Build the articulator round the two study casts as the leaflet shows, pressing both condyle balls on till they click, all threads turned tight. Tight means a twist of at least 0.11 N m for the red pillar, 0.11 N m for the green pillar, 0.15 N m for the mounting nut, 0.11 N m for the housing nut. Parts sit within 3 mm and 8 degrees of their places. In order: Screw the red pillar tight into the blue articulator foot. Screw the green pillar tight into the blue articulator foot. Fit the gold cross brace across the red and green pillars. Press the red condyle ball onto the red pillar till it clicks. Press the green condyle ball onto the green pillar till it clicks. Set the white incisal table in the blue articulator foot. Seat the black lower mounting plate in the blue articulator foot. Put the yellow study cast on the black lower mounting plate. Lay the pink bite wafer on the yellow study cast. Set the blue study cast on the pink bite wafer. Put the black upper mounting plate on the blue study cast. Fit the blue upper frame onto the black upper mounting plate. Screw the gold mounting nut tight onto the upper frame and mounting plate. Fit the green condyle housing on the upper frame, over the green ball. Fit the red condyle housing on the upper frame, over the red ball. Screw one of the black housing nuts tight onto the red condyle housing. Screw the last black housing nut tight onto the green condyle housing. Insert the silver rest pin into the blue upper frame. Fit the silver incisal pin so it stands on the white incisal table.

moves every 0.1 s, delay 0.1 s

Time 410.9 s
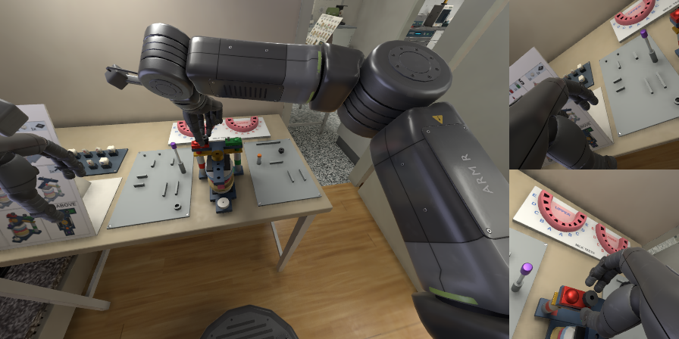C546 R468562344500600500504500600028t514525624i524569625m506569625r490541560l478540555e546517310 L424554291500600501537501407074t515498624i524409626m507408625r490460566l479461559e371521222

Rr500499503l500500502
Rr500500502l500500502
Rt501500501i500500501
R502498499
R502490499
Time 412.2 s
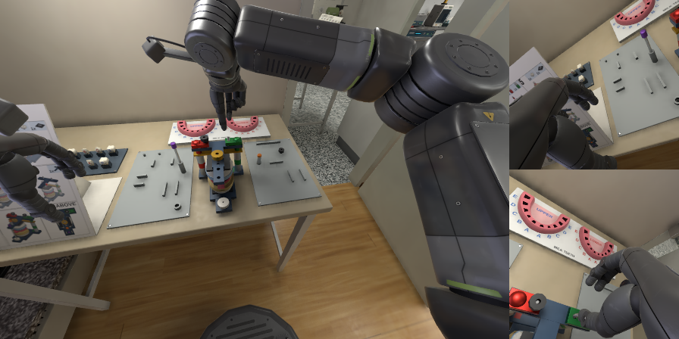C546 R484555352499600500498500600032t515523625i524570626m506571625r490540566l478539560e560515309 L424554291500600500537500407074t515498624i524409626m507408625r490460566l479461559e371521222

R549523522500494500500
R549523523500494500500e542519496
R550523524500495500500e540517493
R549523523500495500500
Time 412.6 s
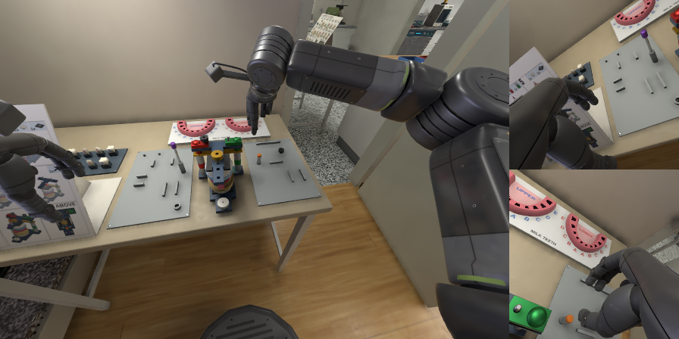C546 R503565362500600500490500600032t515523624i524570626m506571625r490540566l478539560e578523309 L424554291500600501537501407074t515498624i524409626m507408625r490460566l479461559e370521221

R549523523500495500500
R546525522500495500500
R543528520500495500500
R532532514500496500500
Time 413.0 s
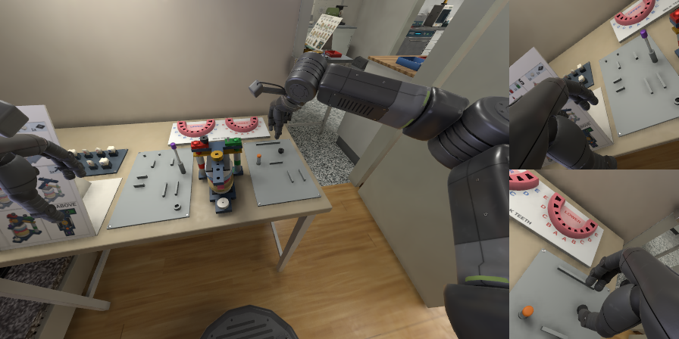C546 R519573370500600499484501599032t515523624i524570626m506571625r490540566l478539560e592531306 L424554291500600501537501407074t515498624i524409626m507408625r490460566l479461559e370521221

R520533509501497500500e513515495
R508529503501498500500
R502523500
R500514499
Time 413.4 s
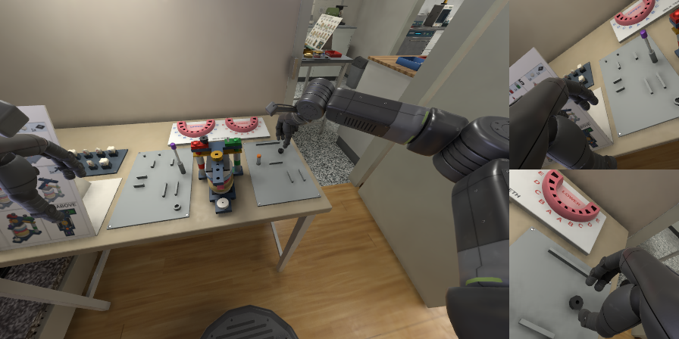C546 R528587375500600500479500598032t515523624i524570626m506571625r490540566l478539560e598537304 L424554291500600501537501407074t515498624i524409626m507408625r490460566l479461559e370521221

hold
hold
hold
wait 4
R500505500
